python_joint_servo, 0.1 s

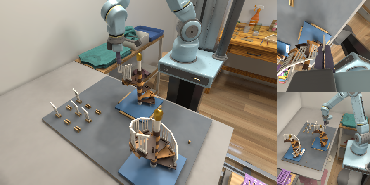R joints 52 29 39 117 -39 49 38, 462 -165 224, 1 1 -100, -75 -67 -1, 3. Torso joints 579. Base. Camera 939 286 566, -63 -45 -64, -57 82 -1
arm.servo_j([0.910, 0.504, 0.672, 2.045, -0.676, 0.856, 0.660])
arm.gripper.move(0.003)
torso.move(0.579)
base.move(0.000, 0.000, 0.000)

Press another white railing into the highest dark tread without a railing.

arm.servo_j([0.933, 0.446, 0.750, 2.164, -0.674, 0.803, 0.591])
arm.gripper.move(0.000)
